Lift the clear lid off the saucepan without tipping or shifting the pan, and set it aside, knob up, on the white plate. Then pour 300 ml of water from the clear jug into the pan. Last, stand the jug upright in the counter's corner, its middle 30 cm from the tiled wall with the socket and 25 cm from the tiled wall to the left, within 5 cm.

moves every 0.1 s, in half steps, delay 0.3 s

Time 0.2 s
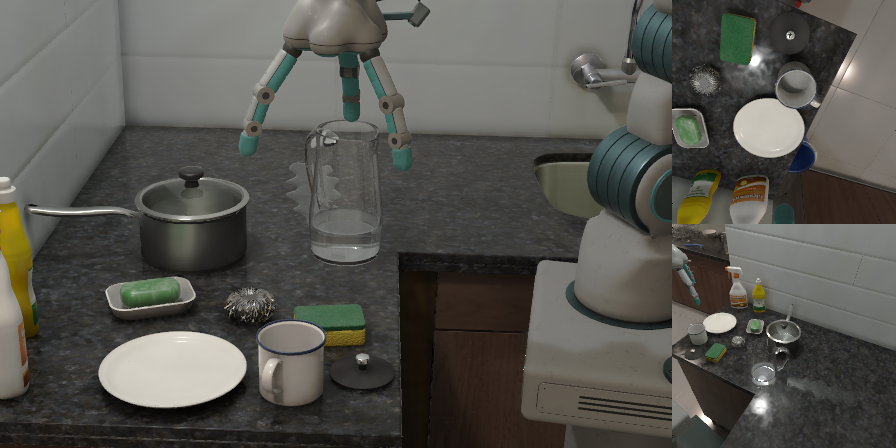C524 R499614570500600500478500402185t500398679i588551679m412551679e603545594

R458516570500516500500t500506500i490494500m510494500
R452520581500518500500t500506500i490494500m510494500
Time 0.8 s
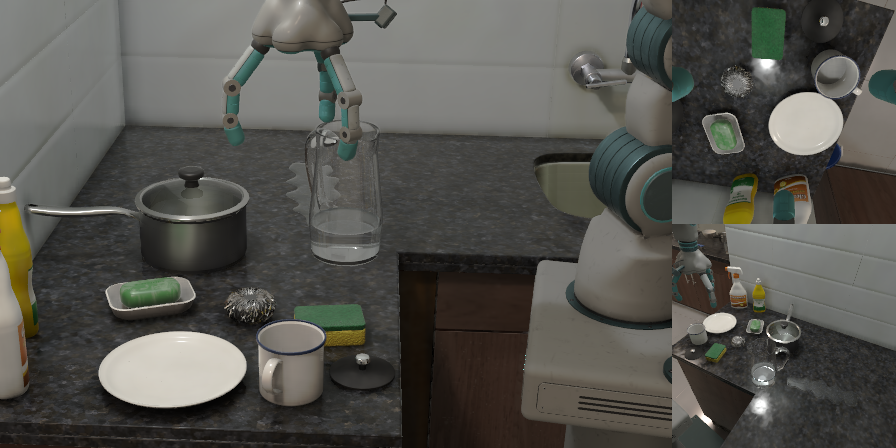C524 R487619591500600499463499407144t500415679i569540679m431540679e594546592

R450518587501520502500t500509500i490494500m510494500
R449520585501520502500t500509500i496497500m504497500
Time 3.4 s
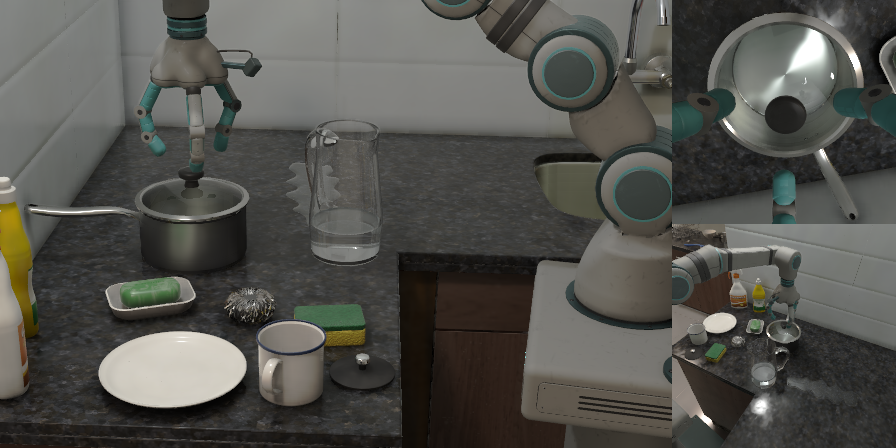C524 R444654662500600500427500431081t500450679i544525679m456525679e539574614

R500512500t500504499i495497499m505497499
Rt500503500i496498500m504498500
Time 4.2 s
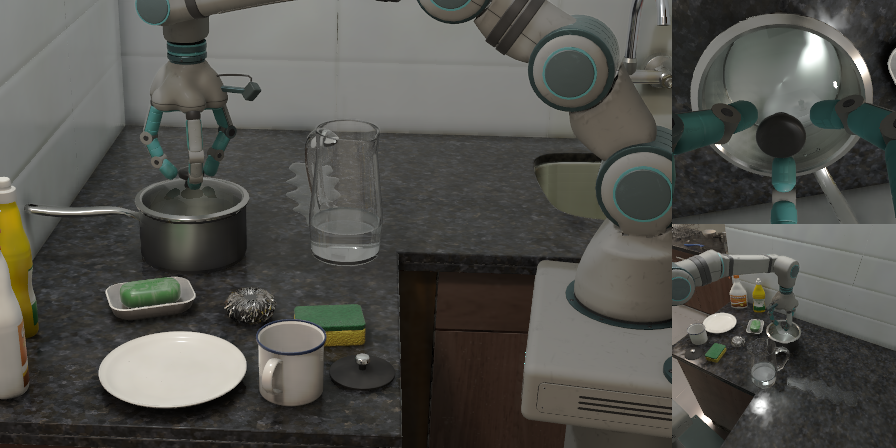C524 R444661661500600500427500431044t500468677i527516676m473516676e539575614

Rt500504500i496498500m504498500
Rt500505500i495498500m505498500
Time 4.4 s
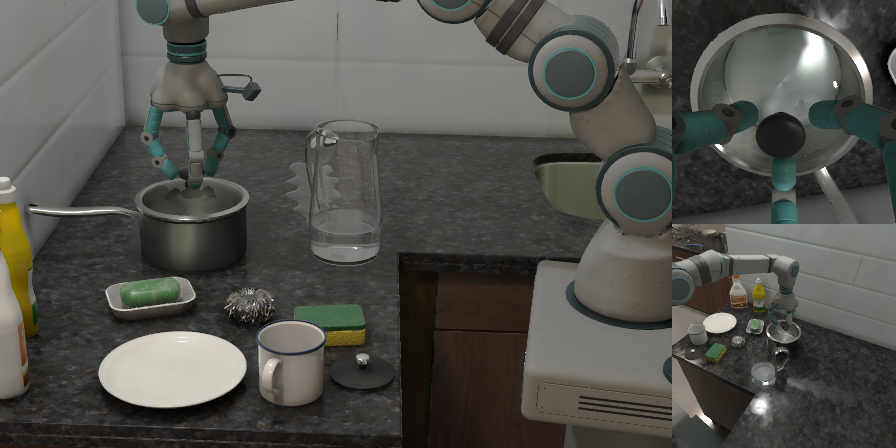C524 R444661661500600500427500431047t500467679i529516678m471517678e539575614

Rt500505500i496498500m504498500
Rt500499500i496498500m499500500
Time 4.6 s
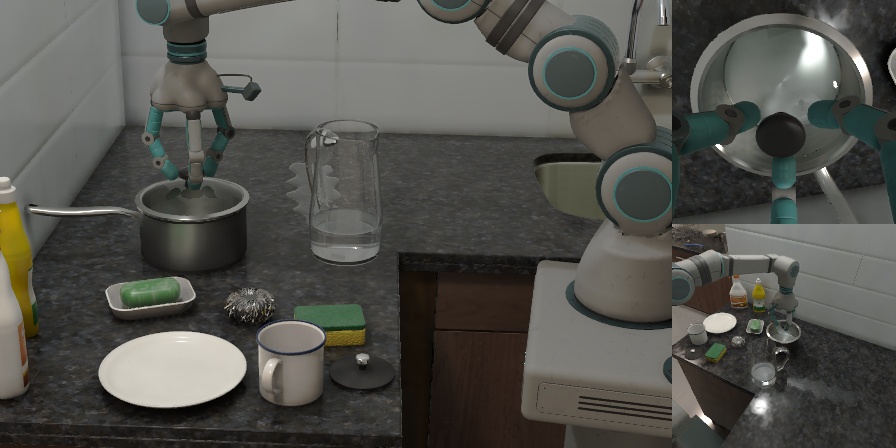C524 R444661661500600500427500431043t500469679i527516679m473516679e539575614

Rt500499500i496497500m499500500
Ri496498500
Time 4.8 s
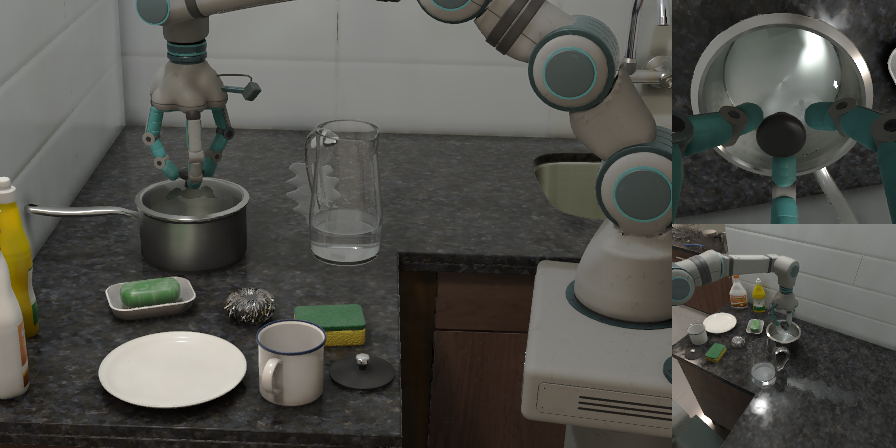C524 R444661661500600500427500431039t500471679i525514679m475515679e539575614

Ri496497500
Rt500505498i496498497m506497497
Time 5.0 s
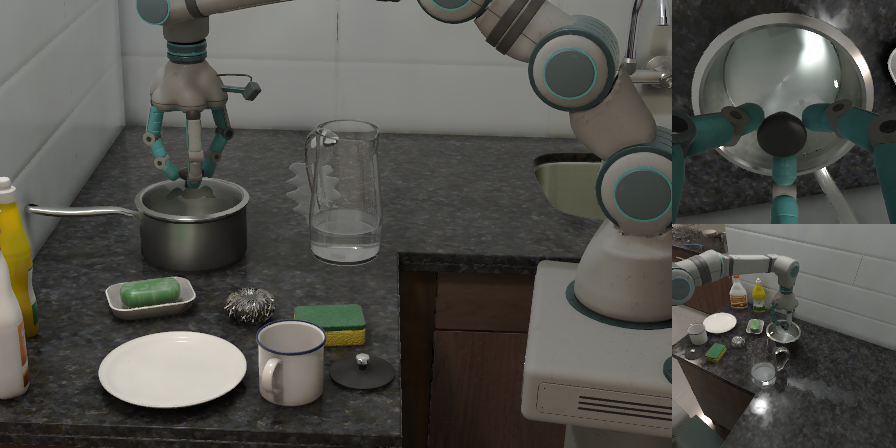C524 R444661661500600500427500431039t500470679i523513679m474515679e539575614

Rt500508496i492496495m510494495
Rt500511495i489494493m514492493
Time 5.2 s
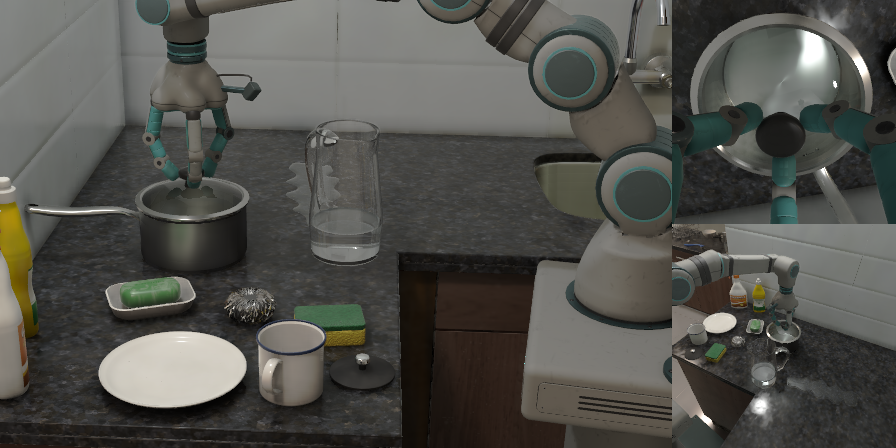C524 R444661661500600500427500431038t500470679i522512679m473515679e539575614

R500496500t500510496
R500484500
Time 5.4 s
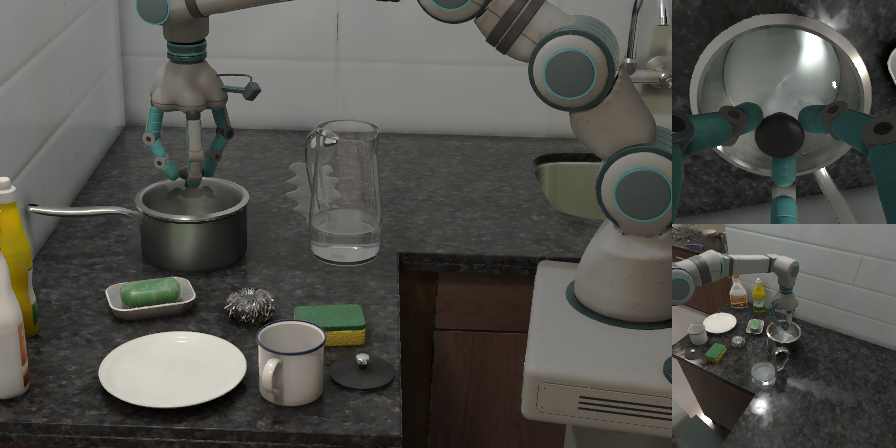C524 R444661661500600500427500431035t500471678i521512678m475515678e539575614

R501468497
R500452485500506500500
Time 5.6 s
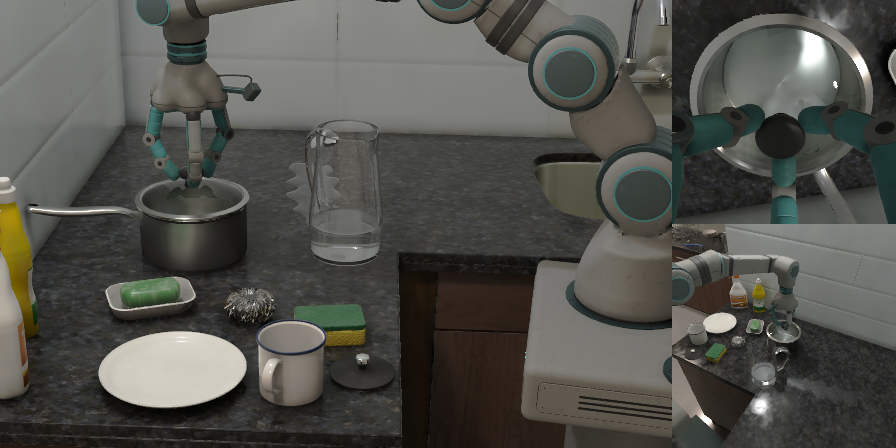C524 R444661661500600500427500431034t500472678i520512678m475514678e539575614

R501444467500514500500i488493494m513492494
R504456438500524500500t500511495i487492493m515491493
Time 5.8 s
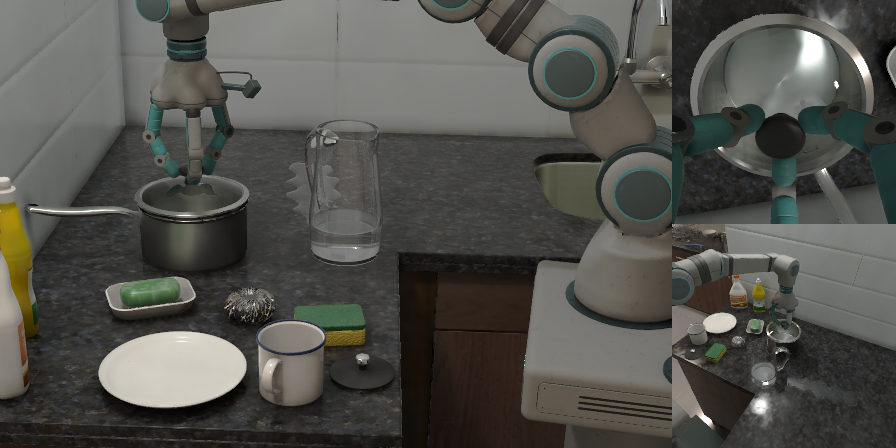C524 R444658661500600500427500431034t500472678i520512678m475514678e539574613

R505478411500532500500t500513495i485491492m517490492
R505490400500534500500t500513494i484491491m517490491
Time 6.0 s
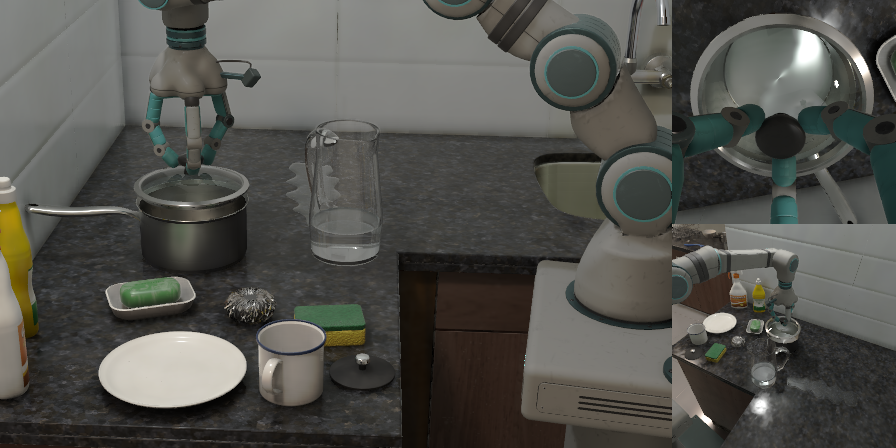C524 R444652658500600500424500435034t500472678i520512678m475514678e541572612

R506492397500536500500
R506496397497536499500
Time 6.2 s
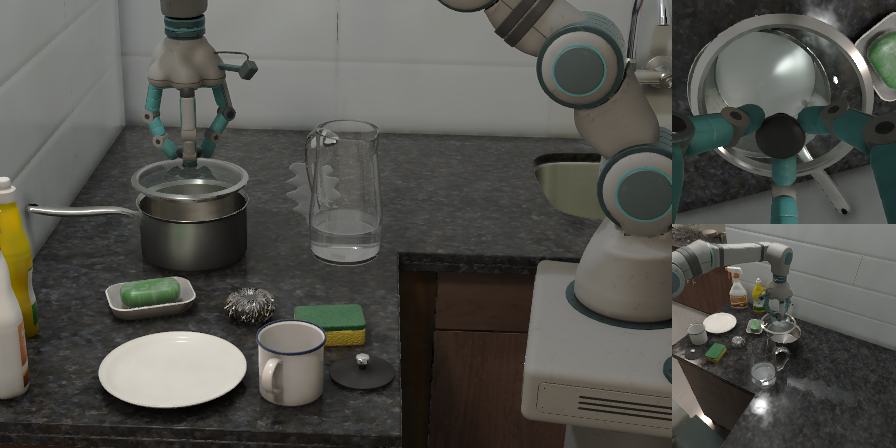C524 R445649648500600501417500445034t500472678i520511678m476514678e544568607

R505498395497536499500
R505504395500536500500
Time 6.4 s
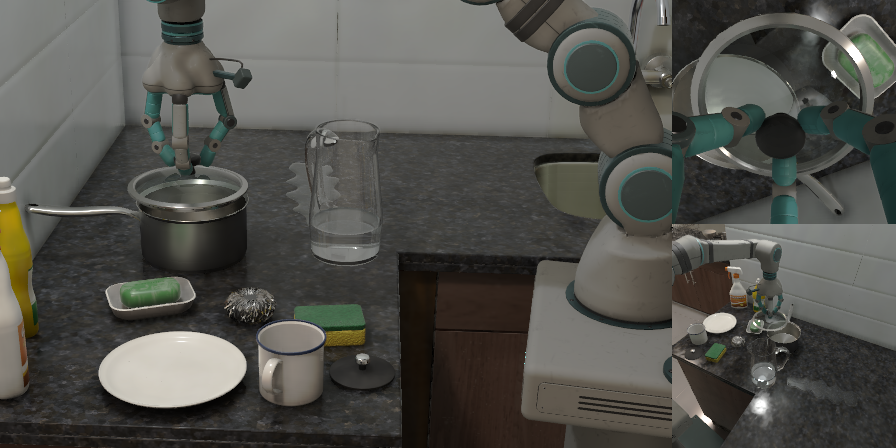C524 R445648637500600501410500457033t500472678i520511678m476514678e547565603

R505508395500534500500
R505510395498534501500
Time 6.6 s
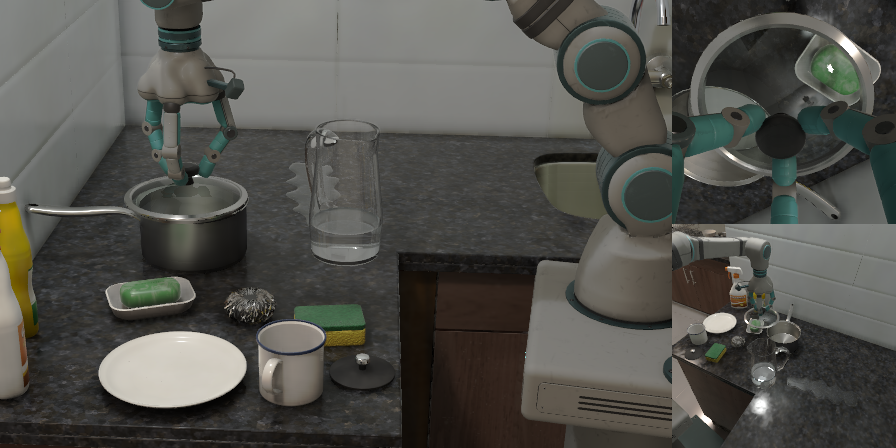C524 R446648625500600500405500470033t500472678i520511678m476514678e549563599

R505510395498534501500
R506514397498532501500
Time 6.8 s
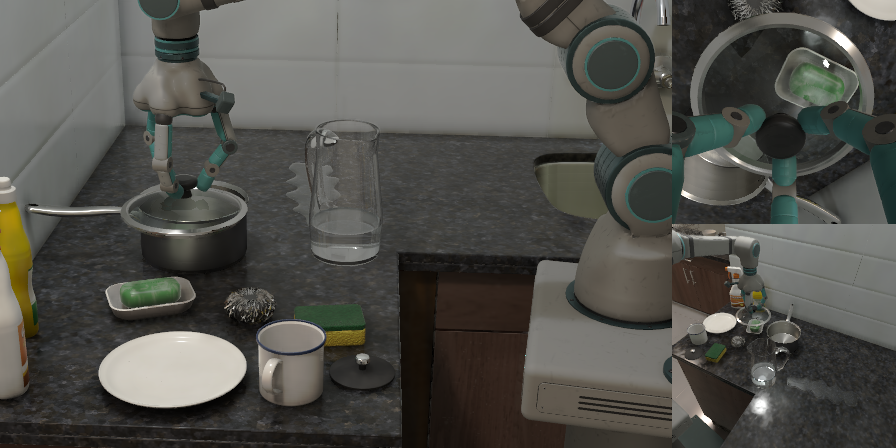C524 R446649613500600501402500483033t500472678i520511678m476514678e551562595

R506516397498532501500
R506516397497532499500
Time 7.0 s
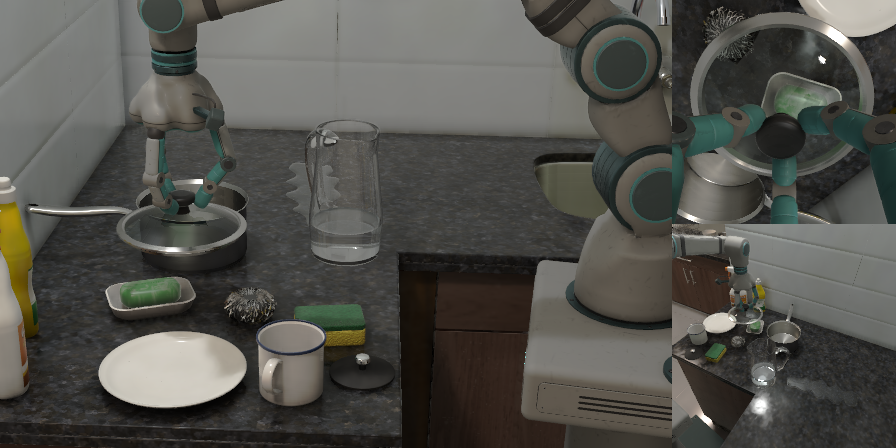C524 R447651602500600501400500496033t500472678i520511678m476514678e552561591

R506522397497532499500
R505538404500528500500
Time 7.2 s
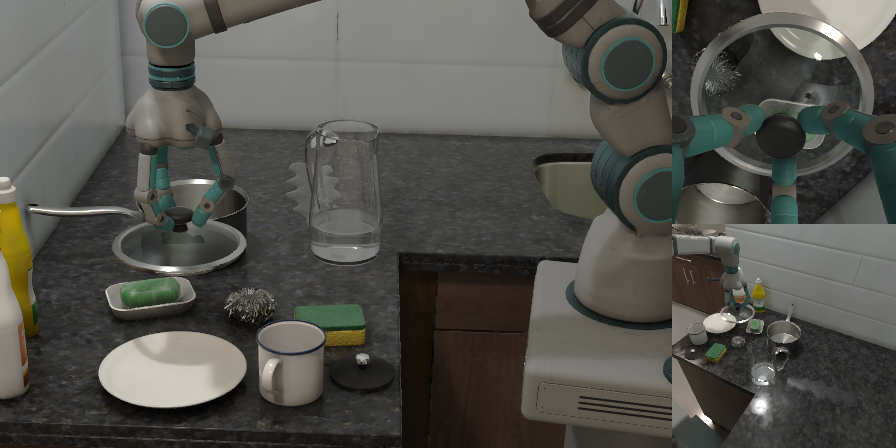C524 R448653590500600501400500508033t500472678i520511678m476514678e553561587

R505554415500524500500
R504566438498516501500
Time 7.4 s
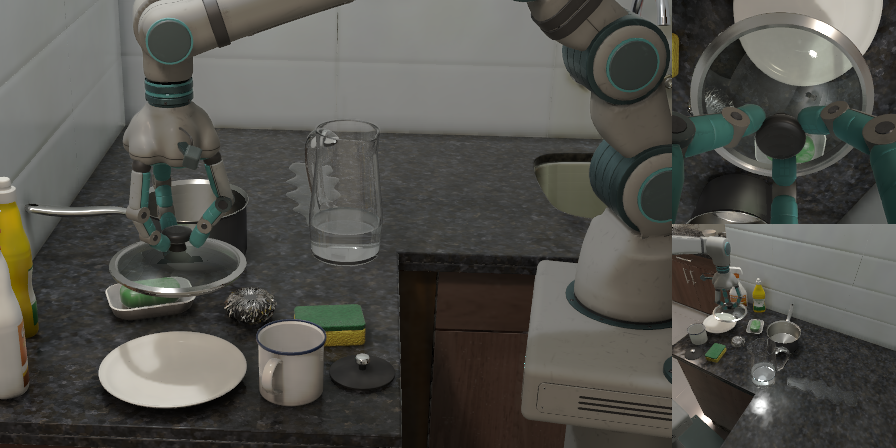C524 R448655579500600500402500520033t500472678i520511678m476514678e553562584

R502568458498508501500
R501558476498504501500
